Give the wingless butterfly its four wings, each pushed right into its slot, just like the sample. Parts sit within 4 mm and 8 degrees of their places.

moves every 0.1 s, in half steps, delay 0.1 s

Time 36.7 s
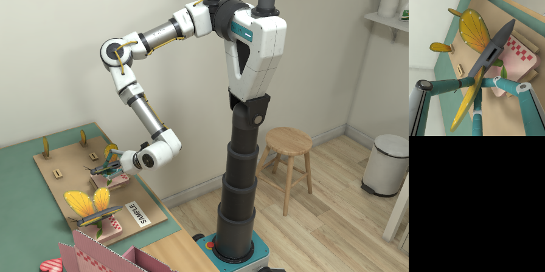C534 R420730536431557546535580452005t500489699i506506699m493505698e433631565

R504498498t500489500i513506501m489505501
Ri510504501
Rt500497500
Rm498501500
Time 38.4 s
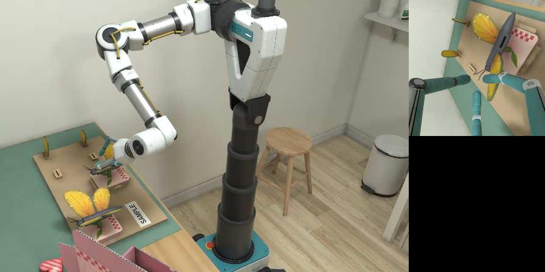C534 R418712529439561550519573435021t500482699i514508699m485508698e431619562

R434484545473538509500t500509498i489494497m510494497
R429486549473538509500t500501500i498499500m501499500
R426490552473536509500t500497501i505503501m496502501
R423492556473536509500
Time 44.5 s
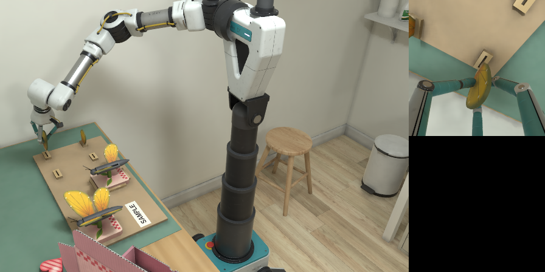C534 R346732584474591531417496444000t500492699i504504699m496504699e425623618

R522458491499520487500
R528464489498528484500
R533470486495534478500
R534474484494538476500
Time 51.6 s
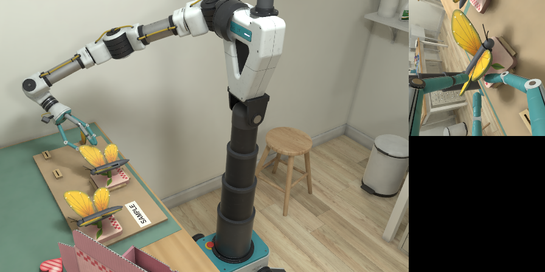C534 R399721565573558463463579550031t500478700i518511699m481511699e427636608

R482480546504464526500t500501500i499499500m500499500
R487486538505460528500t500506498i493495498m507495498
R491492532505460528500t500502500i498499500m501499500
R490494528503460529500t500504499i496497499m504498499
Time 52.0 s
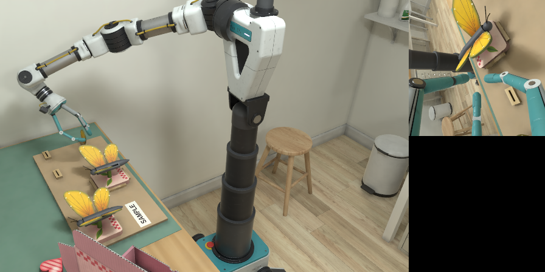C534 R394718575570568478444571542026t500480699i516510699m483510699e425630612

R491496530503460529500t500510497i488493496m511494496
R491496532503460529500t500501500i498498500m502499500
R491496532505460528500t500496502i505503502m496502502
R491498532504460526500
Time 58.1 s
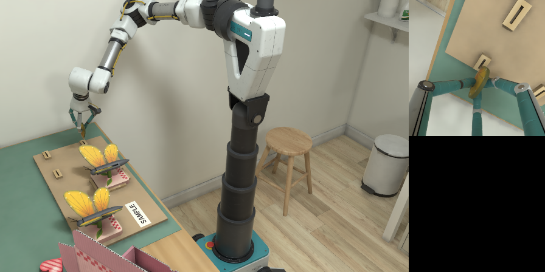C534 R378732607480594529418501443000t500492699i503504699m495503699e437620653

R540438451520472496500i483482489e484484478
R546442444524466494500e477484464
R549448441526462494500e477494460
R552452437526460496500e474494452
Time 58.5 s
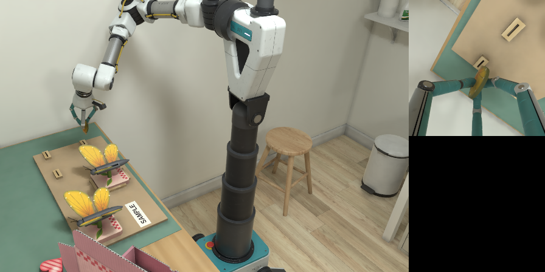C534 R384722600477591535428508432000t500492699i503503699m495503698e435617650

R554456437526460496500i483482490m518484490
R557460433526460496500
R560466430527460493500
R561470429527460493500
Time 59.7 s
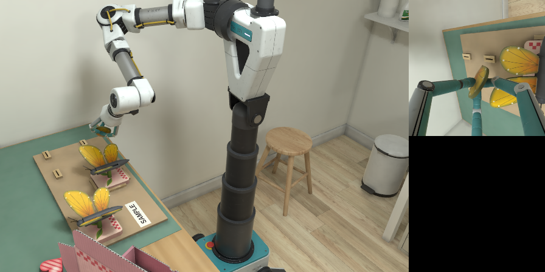C534 R411708565454574549489550414000t500492699i504503699m495503699e422617610

R559514434526460496500e506490383
R556516436526460496500e512496387
R553522441526460494500i485481490e518512402
R552528444524462494500e522520411
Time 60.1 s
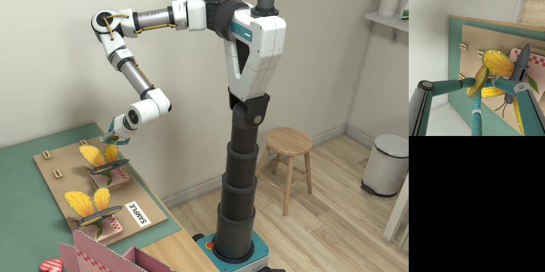C534 R420710554444568548511563423000t500492699i504503699m495503698e423616589

R550532449522464495500e524524421
R545534453520466496500e528530426
R541540459517470495500
R535544464516474496500t500521491i486481490m516484490
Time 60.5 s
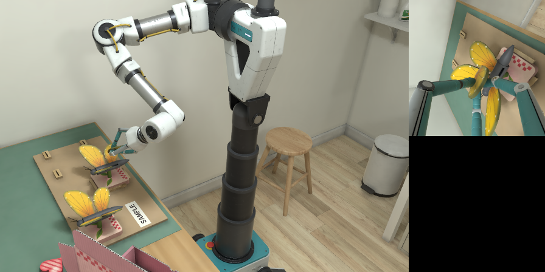C534 R427715544436563544528572437000t500492699i504503699m495503698e427620574

R526546474512482497500
R516544487
R507534497502494499500
hold
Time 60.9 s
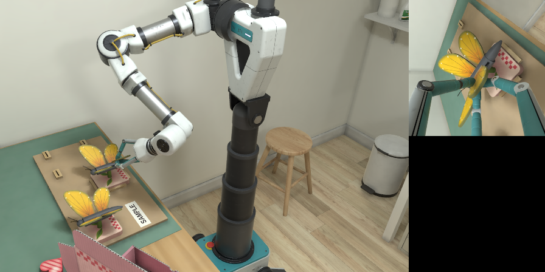C534 R431723539432561541536576446000t500491699i504502698m495502698e431626566

R501506502500498500500
Ri487482491m515484491
R502498499
hold
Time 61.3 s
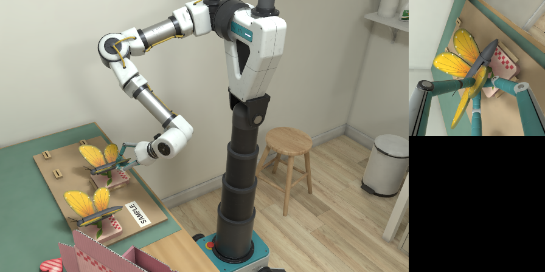C534 R431725539432561540537576447000t500491699i504502698m495502698e431627566

R502498499
R499502503
R496508506498502501500
R495510509
R496510510
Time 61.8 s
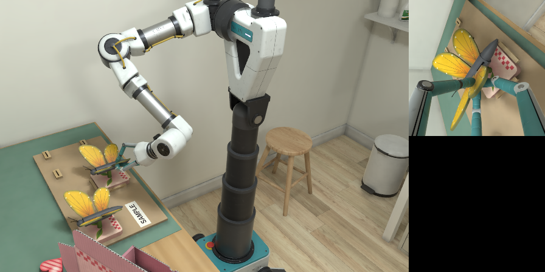C534 R430726540432561541537576447000t500491699i504502698m495502698e431628566

R497508508
R499506507i488481491m514484491
R499506507
R499508507503500501500
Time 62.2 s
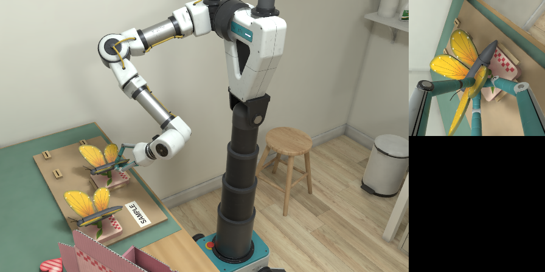C534 R429728541432561541537576446000t500491699i504502698m495502698e431628568

R499510507506500504500
R500512504509500507500
R499512503509500507500
R501510502509500507500
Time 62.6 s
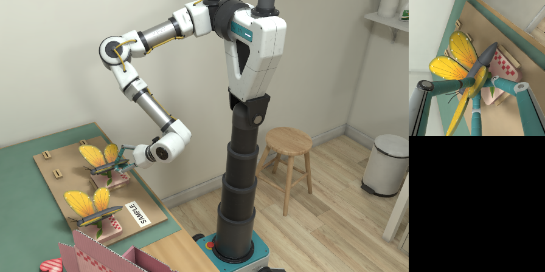C534 R429730543431558543535579449000t500491699i504502698m495502698e432630567

hold
R501502502i488482492m513483492
hold
hold
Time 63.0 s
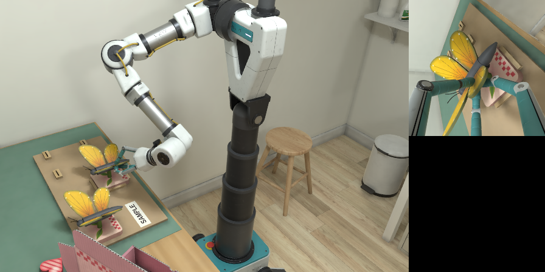C534 R429731543430555545533581452000t500491699i504502698m495502698e434632564

Rt500512496i494491497m507492496
Rt500501500i500500501m501500500
Rt500499500i501500500m499500500
Rt500499500i501500500m499500500
Rt500498499i502500499m498500499
Rt500498499i503501499m498501499
Rt500492500i511506500m491506500
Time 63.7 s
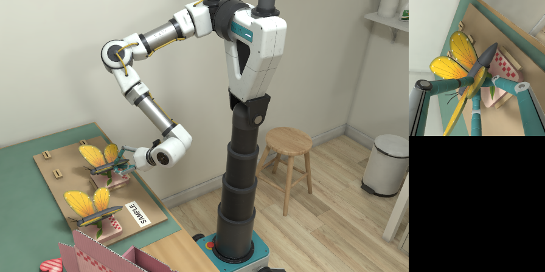C534 R428731543430555545533581452005t500488699i505503699m493503698e434632565

Rt500490500i513507501m489507501
Rt500494500
Rm496503501
R508492492i501501500
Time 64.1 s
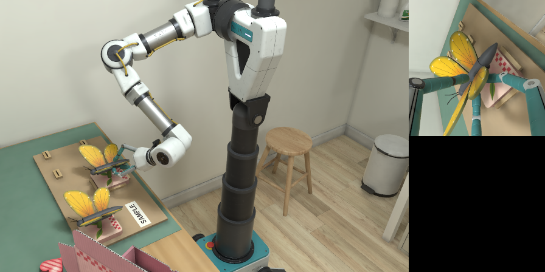C534 R428731543430556545533581451029t500478699i518510699m482509699e434632565

R516482480
R528466463e508486473
R539452447e514474455
R546436440e521446431
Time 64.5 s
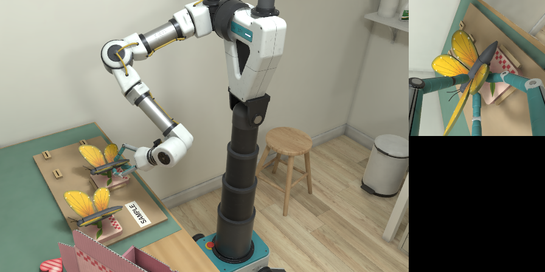C534 R430729541430556544533581451030t500478699i519511699m481511699e434632563

R552422437e530414410
R553416441e536388403
R550418449e542386409
R544426460e537402433
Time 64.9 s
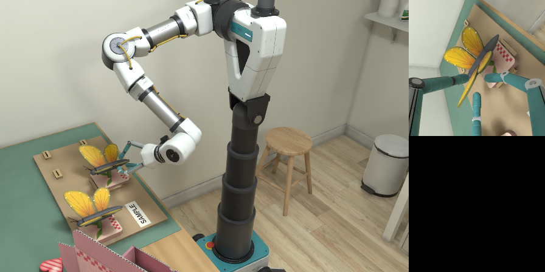C534 R438717530429555544533581451030t500478699i519511699m481511699e438620549

R535436470e526432459
R526452480e515460479
R515472489
hold
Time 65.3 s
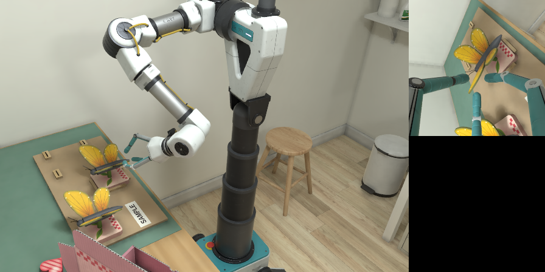C534 R444706525430555544533581451030t500478699i519511699m481511699e444606540

hold
hold
hold
hold
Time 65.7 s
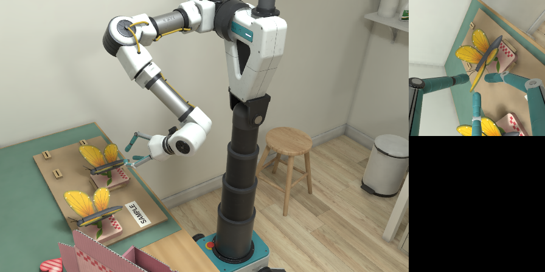C534 R444705524430556544533581451030t500478699i519511699m481511699e444605540

hold
hold
hold
hold
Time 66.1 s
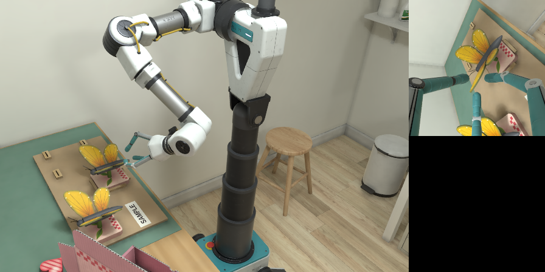C534 R444705524430556545533581451030t500478699i519511699m481511699e444605540

hold
hold
hold
hold
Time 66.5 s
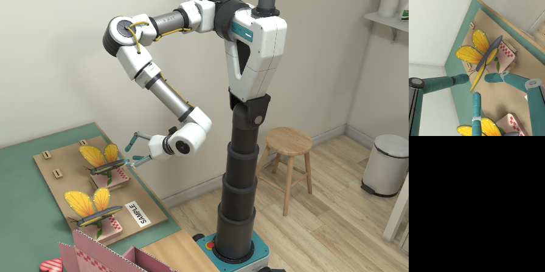C534 R444705524430556545533581451030t500478699i519511699m481511699e444605540

done
